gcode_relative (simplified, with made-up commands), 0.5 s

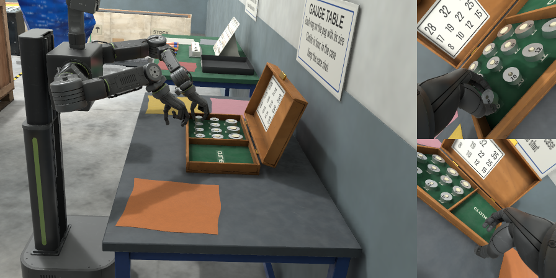R 461 -310 142, 0 0 -100, 100 0 0, 41, tips 12 13 105, 20 66 106, 6 66 106, -8 34 55, -18 33 50. L 564 45 33, 0 0 -100, -98 18 0, 24, tips 11 -19 104, 20 -57 105, 5 -56 105, -9 -36 47, -18 -35 43. Base. Camera 471 -1783 703, 7 92 -39, 100 -5 7

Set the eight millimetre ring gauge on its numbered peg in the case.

T2 G91 G1 X0.2 Y0.1 Z-5.0 A0.0 B0.0 C0.0 S9.9
